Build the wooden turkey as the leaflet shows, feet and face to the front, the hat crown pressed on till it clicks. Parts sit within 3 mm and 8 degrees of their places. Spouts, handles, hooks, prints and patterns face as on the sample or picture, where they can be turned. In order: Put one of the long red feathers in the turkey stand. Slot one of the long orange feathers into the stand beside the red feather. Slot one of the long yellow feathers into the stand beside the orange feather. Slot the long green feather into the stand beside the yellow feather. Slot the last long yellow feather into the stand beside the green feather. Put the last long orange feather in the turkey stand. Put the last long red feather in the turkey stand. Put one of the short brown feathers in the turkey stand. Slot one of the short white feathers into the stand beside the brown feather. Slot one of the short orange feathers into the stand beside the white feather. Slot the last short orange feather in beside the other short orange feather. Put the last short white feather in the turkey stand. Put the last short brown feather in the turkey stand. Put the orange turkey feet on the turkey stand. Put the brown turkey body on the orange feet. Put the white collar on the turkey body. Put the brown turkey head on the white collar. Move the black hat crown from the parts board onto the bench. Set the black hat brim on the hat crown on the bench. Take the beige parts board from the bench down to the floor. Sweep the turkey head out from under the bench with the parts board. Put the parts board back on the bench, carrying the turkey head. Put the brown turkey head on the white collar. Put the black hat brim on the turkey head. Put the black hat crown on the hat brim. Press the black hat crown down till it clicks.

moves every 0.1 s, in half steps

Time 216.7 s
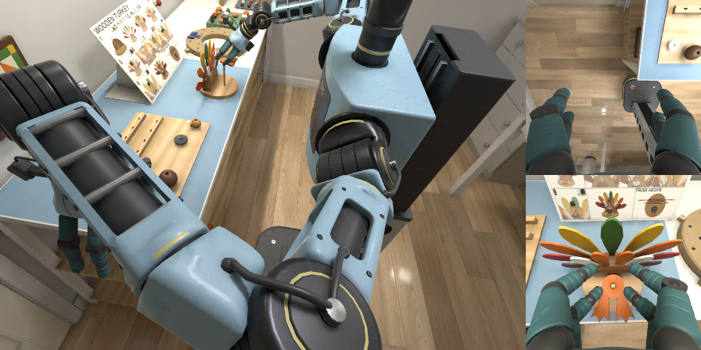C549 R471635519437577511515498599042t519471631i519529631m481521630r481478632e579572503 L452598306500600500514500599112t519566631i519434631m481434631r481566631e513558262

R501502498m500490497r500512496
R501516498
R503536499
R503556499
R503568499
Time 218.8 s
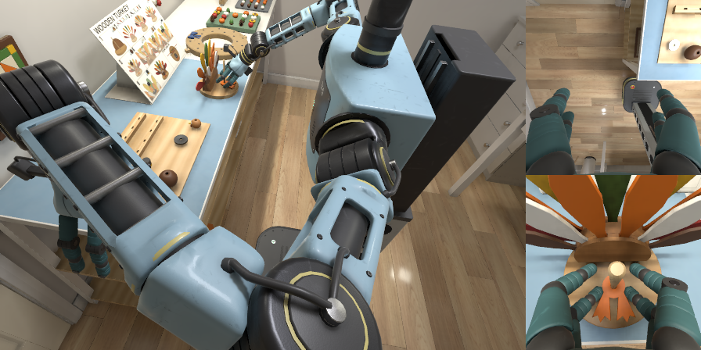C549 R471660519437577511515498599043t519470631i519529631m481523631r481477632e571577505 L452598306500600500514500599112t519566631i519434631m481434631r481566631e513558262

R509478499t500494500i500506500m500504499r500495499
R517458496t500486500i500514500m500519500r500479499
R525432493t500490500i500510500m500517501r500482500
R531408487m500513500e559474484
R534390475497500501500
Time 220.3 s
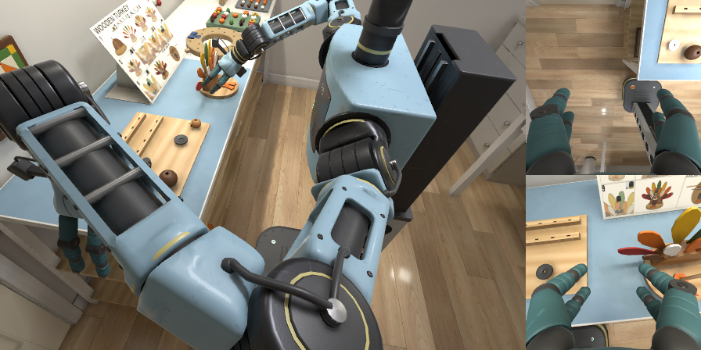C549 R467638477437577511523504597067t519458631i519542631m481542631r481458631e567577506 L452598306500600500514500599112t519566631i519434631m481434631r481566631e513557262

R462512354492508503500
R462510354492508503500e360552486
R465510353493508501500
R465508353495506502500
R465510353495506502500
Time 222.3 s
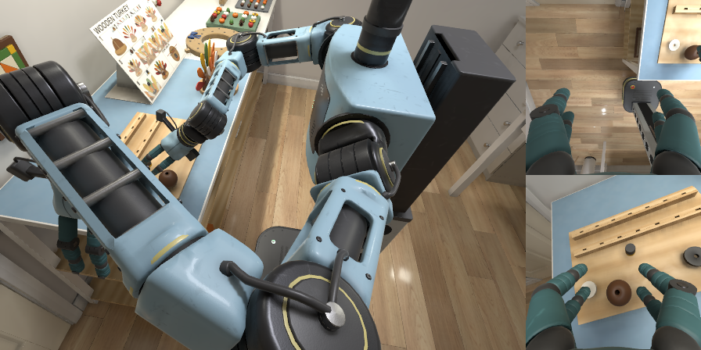C549 R442644386435575512538518591068t519458631i519542631m481542631r481458631e495598454 L452598306500600500514500599112t519566631i519434631m481434631r481566631e513557262

hold
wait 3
R502500505
hold
hold
hold
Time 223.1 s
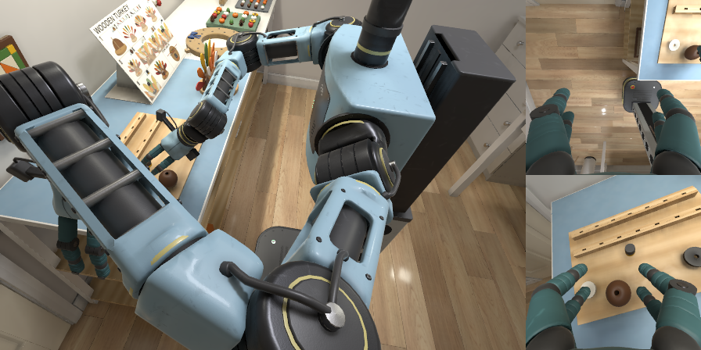C549 R442644386435575512538519591068t519458631i519542631m481542631r481458631e496598454 L452598306500600500514500599112t519566631i519434631m481434631r481566631e513558262

hold
R504520500
R505544498
R505562498e502514490
R504566500e499506487
R504562502e498504488
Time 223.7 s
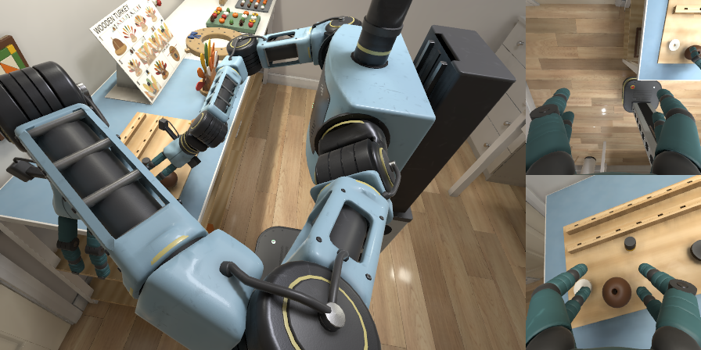C549 R442652386435575512538518591068t519458631i519542631m481542631r481458631e496600453 L452598306500600500514500599112t519566631i519434631m481434631r481566631e513558262

R504554502500500500500
R504538502
hold
hold
hold
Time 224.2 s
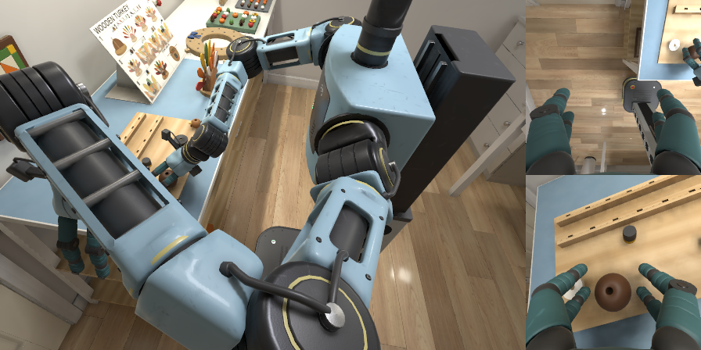C549 R442660386435575512538518591068t519458631i519542631m481542631r481458631e496601452 L452598306500600500514500599112t519566631i519434631m481434631r481566631e513558262

hold
Rm500492500r500508500
Rm500490500r500511500
Rm500491500
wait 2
Rm500496500r500504499
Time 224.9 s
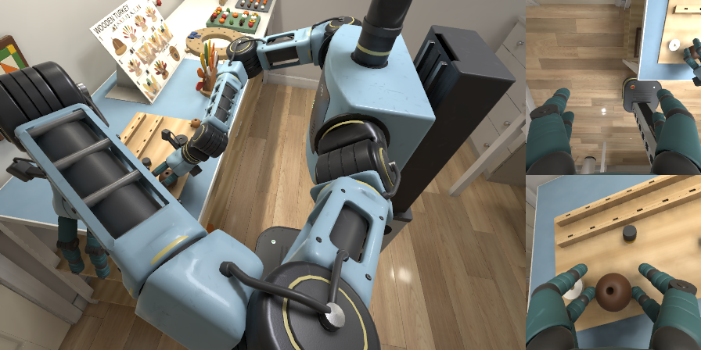C549 R442660386435575512538518591068t519458631i519542631m481533631r481467632e496601452 L452598306500600500514500599112t519566631i519434631m481434631r481566631e513558262

Rm500494500r500506499
Rm500493500r500507498
Rm500492500r500508498
Rm500491500r500509498
Rm500490499
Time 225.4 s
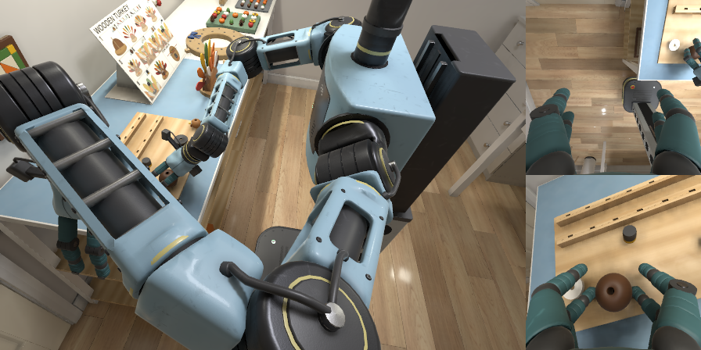C549 R442660386435575512538518591068t519458631i519542631m481532632r481468631e496601452 L452598306500600500514500599112t519566631i519434631m481434631r481566631e513558262

hold
hold
R502478505
R505456515
R509434545500498500500
R517428579500496500500
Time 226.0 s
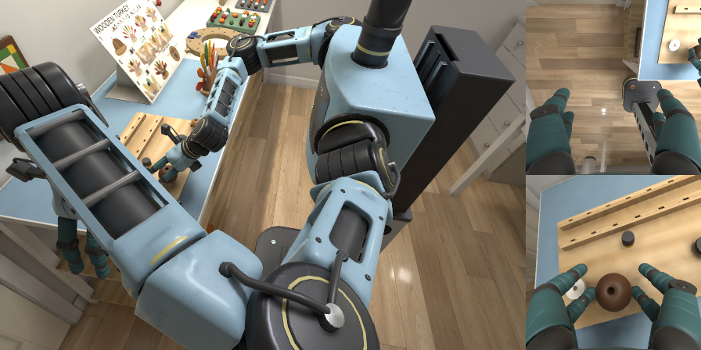C549 R443655388435575512538518591068t519458631i519542631m481532632r481468631e496598454 L452598306500600500514500599112t519566631i519434631m481434631r481566631e513558262

R524434612500494500500
R528442634500494500500
R531452643500492500500
R531458648502492501500
R531462648502492501500
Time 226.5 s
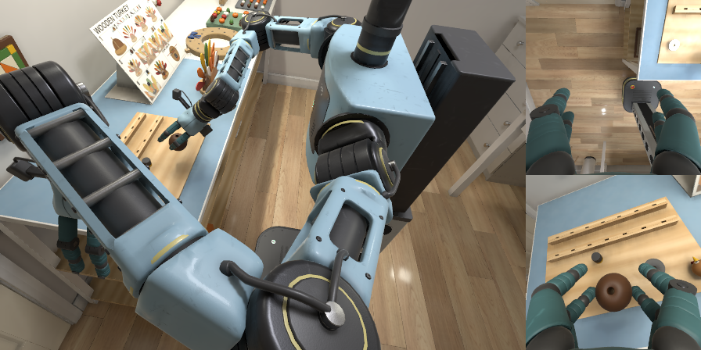C549 R447644412435575508533519592068t519458631i519542631m481532632r481468631e506591479 L452598306500600500514500599112t519566631i519434631m481434631r481566631e513558262

R533462648500494500500
R533462648500494500500
R532462650500494500500
R533462648500492500500
R533462648502492501500
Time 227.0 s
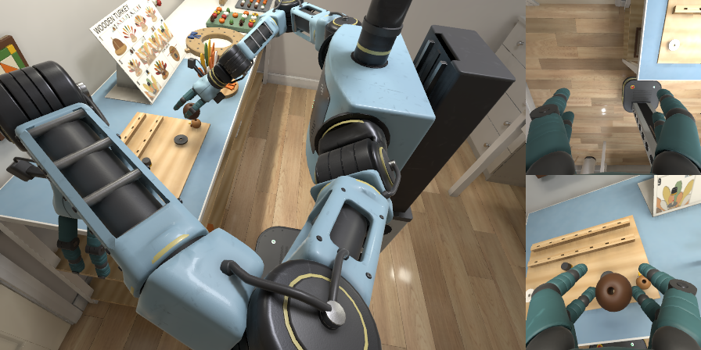C549 R452637438434575505529519594068t519458631i519542631m481532632r481468631e532584500 L452598306500600500514500599112t519566631i519434631m481434631r481566631e513558262

R534462647502492501500
R534462647500492500500
R533460648500492500500
R533462648500494500500
R533462648502494501500
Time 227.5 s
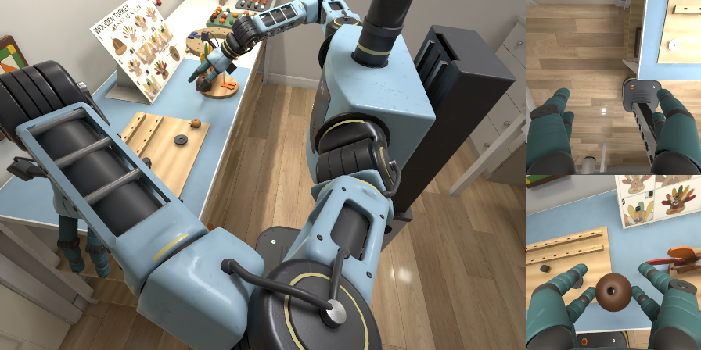C549 R459629469434575501523519596068t519458631i519542631m481532632r481468631e562578506 L452598306500600500514500599112t519566631i519434631m481434631r481566631e513558262

R534464647502492501500e596492489
R534464647502492501500e579496488
R533466648500492500500e564500488
R533470648500492500500e549502488
R534476647500492500500e533504490
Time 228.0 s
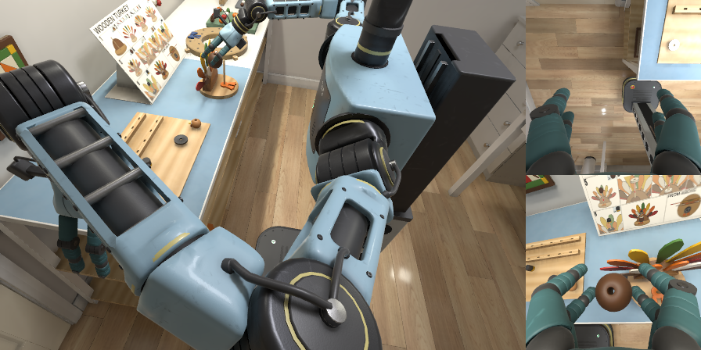C549 R465623495434575498519519597068t519458631i519542631m481532632r481468631e578577504 L452598306500600500514500599112t519566631i519434631m481434631r481566631e513558262

R531488637502492501500
R528502618
R519522584502496501500
R512534549
R507530520
